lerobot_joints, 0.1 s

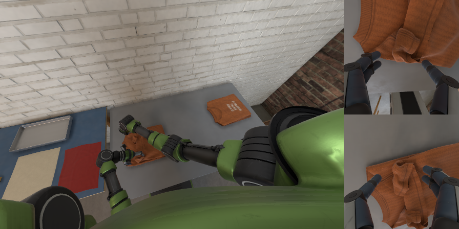R joints -43 31 54 14 -57 132, 531 185 76, 14 -21 -97, -14 -97 19, 88, tips 0 -53 146, 12 52 147, -12 52 147. L joints 19 -21 111 51 -99 86, 324 187 76, 0 -21 -98, 17 -96 21, 88, tips 0 53 146, 12 -52 147, -12 -52 147. Torso joints 740. Base. Head -15 58. Camera 99 -16 931, 51 -14 -85, -26 -97 0
{"right_j1.pos": -43.2, "right_j2.pos": 30.5, "right_j3.pos": 53.9, "right_j4.pos": 14.0, "right_j5.pos": -57.3, "right_j6.pos": 132.3, "right_grip.pos": 70, "right_thumb_x.pos": 0.0, "right_thumb_y.pos": -53.2, "right_thumb_z.pos": 145.7, "right_index_x.pos": 11.5, "right_index_y.pos": 52.2, "right_index_z.pos": 146.8, "right_middle_x.pos": -11.5, "right_middle_y.pos": 52.1, "right_middle_z.pos": 146.9, "left_j1.pos": 19.2, "left_j2.pos": -20.9, "left_j3.pos": 111.0, "left_j4.pos": 51.4, "left_j5.pos": -99.0, "left_j6.pos": 85.7, "left_grip.pos": 70, "left_thumb_x.pos": 0.0, "left_thumb_y.pos": 53.2, "left_thumb_z.pos": 145.6, "left_index_x.pos": 11.5, "left_index_y.pos": -52.0, "left_index_z.pos": 146.8, "left_middle_x.pos": -11.5, "left_middle_y.pos": -52.2, "left_middle_z.pos": 146.9, "t1.pos": 739.6, "forward.pos": 0.0, "left.pos": 0.0, "turn_left.pos": 0.0, "pan.pos": -14.9, "tilt.pos": 58.1}

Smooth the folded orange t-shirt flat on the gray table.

{"right_j1.pos": -39.8, "right_j2.pos": 25.0, "right_j3.pos": 64.0, "right_j4.pos": 24.1, "right_j5.pos": -57.5, "right_j6.pos": 127.0, "right_grip.pos": 71, "right_thumb_x.pos": 0.0, "right_thumb_y.pos": -53.8, "right_thumb_z.pos": 145.6, "right_index_x.pos": 11.5, "right_index_y.pos": 52.5, "right_index_z.pos": 146.6, "right_middle_x.pos": -11.5, "right_middle_y.pos": 52.8, "right_middle_z.pos": 146.9, "left_j1.pos": 10.5, "left_j2.pos": -22.7, "left_j3.pos": 117.1, "left_j4.pos": 42.8, "left_j5.pos": -94.2, "left_j6.pos": 92.1, "left_grip.pos": 71, "left_thumb_x.pos": 0.0, "left_thumb_y.pos": 53.7, "left_thumb_z.pos": 145.6, "left_index_x.pos": 11.5, "left_index_y.pos": -52.7, "left_index_z.pos": 146.7, "left_middle_x.pos": -11.5, "left_middle_y.pos": -52.8, "left_middle_z.pos": 147.1, "t1.pos": 739.5, "forward.pos": 0.0, "left.pos": 0.1, "turn_left.pos": 0.0, "pan.pos": -14.9, "tilt.pos": 58.1}
